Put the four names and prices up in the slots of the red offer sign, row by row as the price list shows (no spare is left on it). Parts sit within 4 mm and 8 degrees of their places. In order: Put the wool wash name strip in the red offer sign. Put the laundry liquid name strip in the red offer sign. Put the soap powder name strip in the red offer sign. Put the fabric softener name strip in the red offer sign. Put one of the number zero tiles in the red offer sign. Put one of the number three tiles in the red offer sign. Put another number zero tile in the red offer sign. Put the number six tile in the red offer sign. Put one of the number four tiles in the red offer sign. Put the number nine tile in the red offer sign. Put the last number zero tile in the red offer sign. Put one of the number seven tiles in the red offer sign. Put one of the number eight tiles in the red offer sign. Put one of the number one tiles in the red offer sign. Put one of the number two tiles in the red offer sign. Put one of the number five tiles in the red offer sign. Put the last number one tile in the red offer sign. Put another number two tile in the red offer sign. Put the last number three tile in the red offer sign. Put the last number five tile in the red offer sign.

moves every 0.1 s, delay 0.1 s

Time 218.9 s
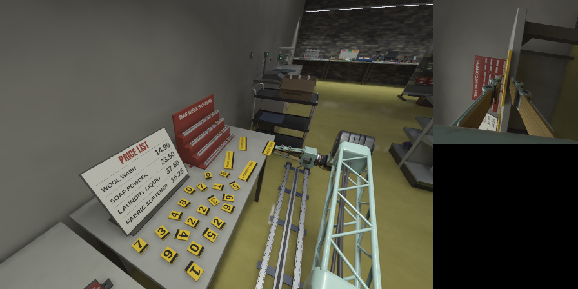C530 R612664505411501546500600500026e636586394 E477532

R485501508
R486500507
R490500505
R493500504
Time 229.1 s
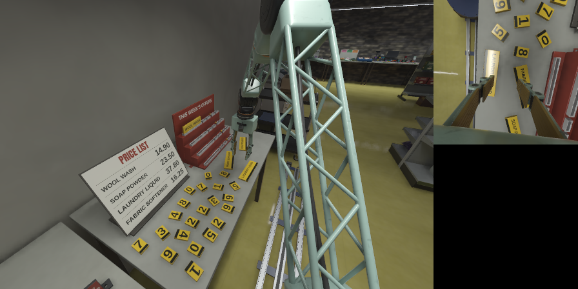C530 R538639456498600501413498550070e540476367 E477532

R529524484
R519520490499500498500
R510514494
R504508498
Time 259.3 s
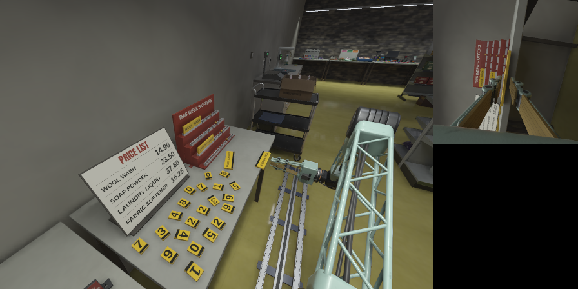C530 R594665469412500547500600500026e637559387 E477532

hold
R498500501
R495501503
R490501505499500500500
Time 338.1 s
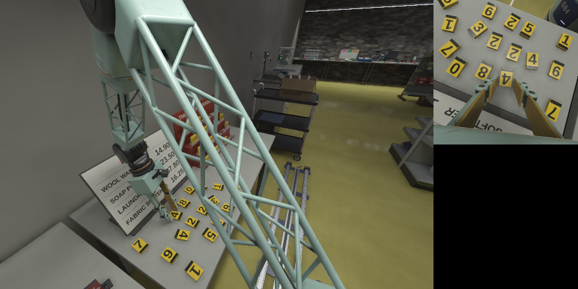C530 R447658373531595493478500402048e466477335 E477532

hold
hold
hold
R500500500500500500488
hold
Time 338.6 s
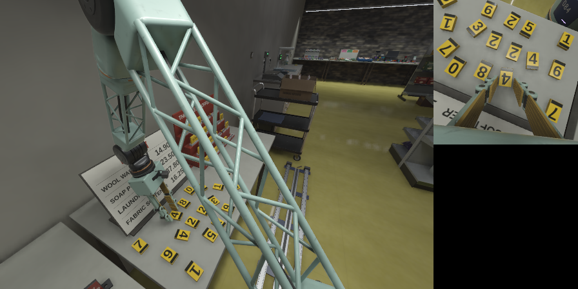C530 R447658373530595493478500402048e466477336 E477532

hold
hold
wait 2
R500497500
R500493501
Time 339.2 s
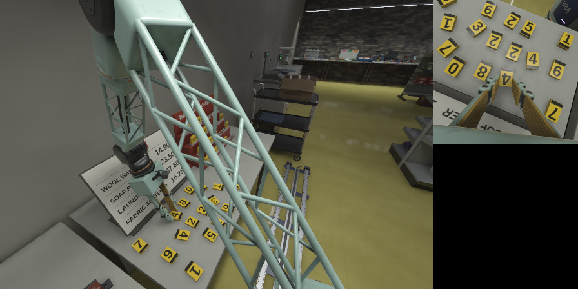C530 R447658373530595493478500402038e466477336 E477532

R503486505500500501500
R506481510501501503500
R511473518502501506500
R516467527503501508500
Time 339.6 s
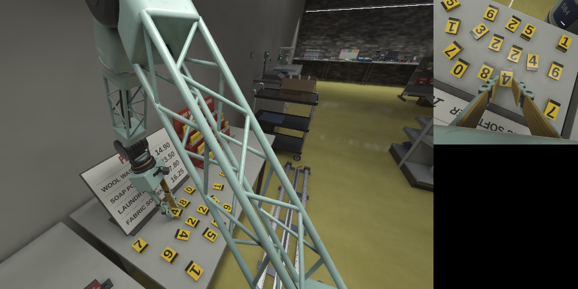C530 R448653375529596494478500402038e470474334 E477532

R522464538504502511500
R525464546505502513500
R527465552505502514500
R526466554506502515500
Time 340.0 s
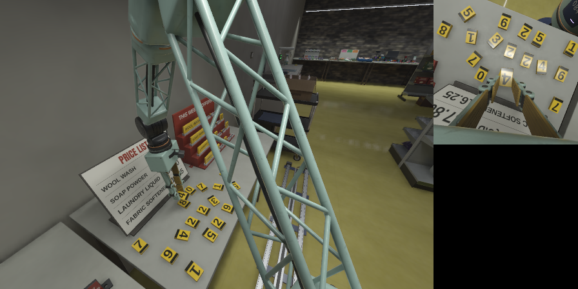C530 R457639389514599498476502403038e489463332 E477532

R526467555506502515500
R525468555507502515500
R523470558507502515500
R522471559507503515500
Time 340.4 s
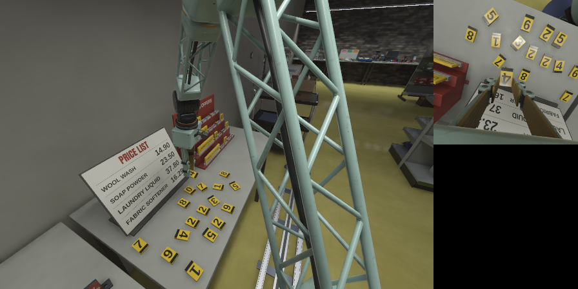C530 R467625412491600505472502404038e509457332 E477532

R521473559507503515500
R520475560508503515500
R518477562508503516500
R516477562508503517500
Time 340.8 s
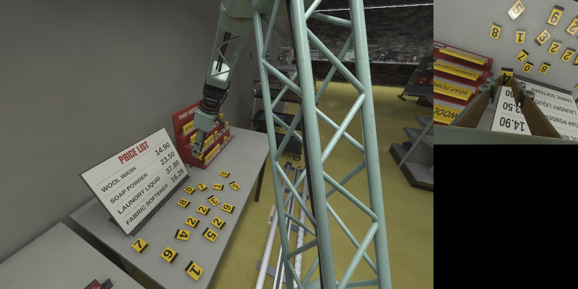C530 R476614436471595514468504405038e523457337 E477532

R514479563508502517500
R513481564508502517500
R511484565507503517500
R510485566507504517500
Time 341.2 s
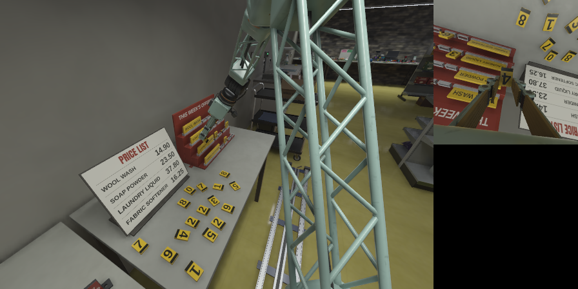C530 R483604462451584522465504407038e534463349 E477532

R508486566508503517500
R507488566508503518500
R505490567508504518500
R503492567508504518500
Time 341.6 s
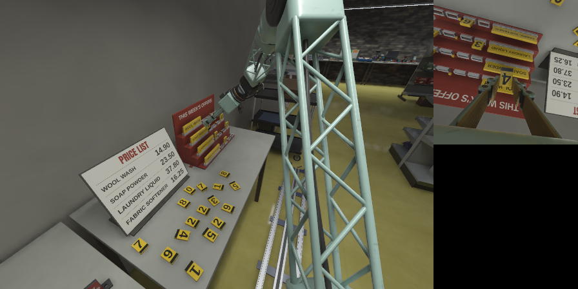C530 R488598489435570530461503408038e543475365 E477532

R501493567508503518500
R501495567508503518500
R498498564508504518500
R497501558508504516500
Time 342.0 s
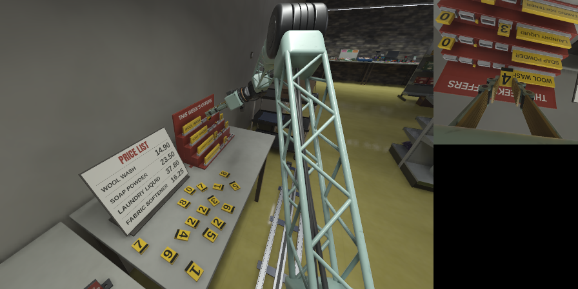C530 R490594517422551537458501409038e550493383 E477532

R496505546507504514500
R496508534505503511500
R496510520503503507500
R496511510502502504500
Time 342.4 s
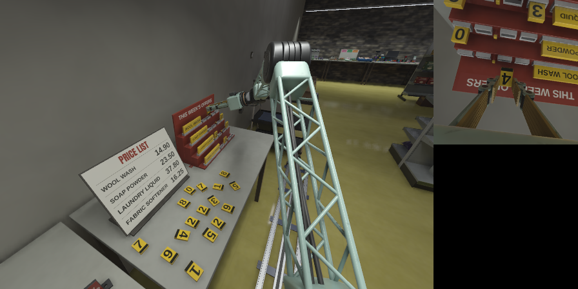C530 R491595537416535542455500411038e553511397 E477532

R495508501
R496507500
R497504499500501501500
hold
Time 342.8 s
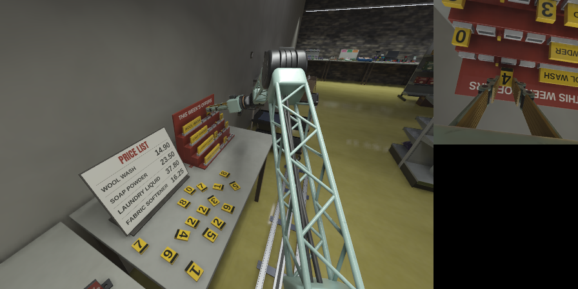C530 R490598540416531544454500411038e553515400 E477532

hold
hold
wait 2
R500501500
R500503500
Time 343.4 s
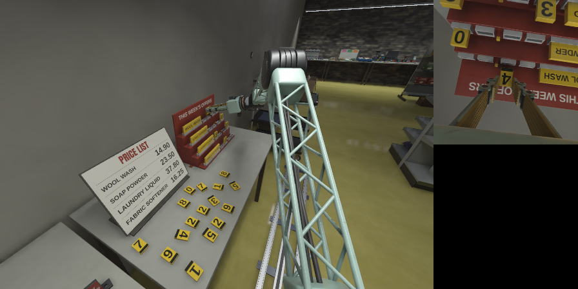C530 R489599540416531544453500412038e553515399 E477532

R500505500
R500507500
R500509500
R500510500
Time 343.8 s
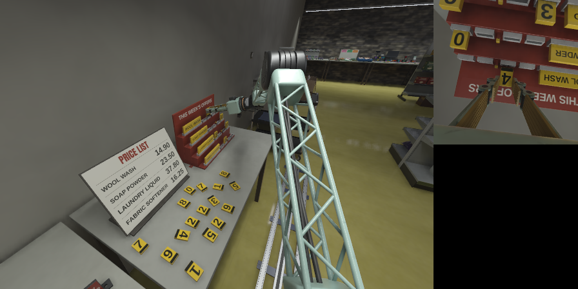C530 R490600540416531544453500411038e553516400 E477532

R500509500
R500508500
R500506500
R499505500
